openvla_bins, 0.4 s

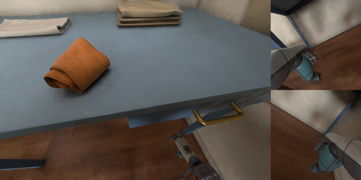R 279 394 644, -3 48 88, -9 -88 47, 59, tips 21 18 153, 30 98 155, 5 97 155. L -541 483 385, 6 45 89, 26 86 -45, 46, tips 21 -25 153, 30 -91 155, 6 -91 155. Base. Head 0 52. Camera 942, 0 -62 -79

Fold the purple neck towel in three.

131 106 149 132 142 135 126 128 128 128 128 128 128 128 128 128 128 128 128 128 128 128 98 128 128 128 128 128 128 128 128 128 128 128 128 128 128
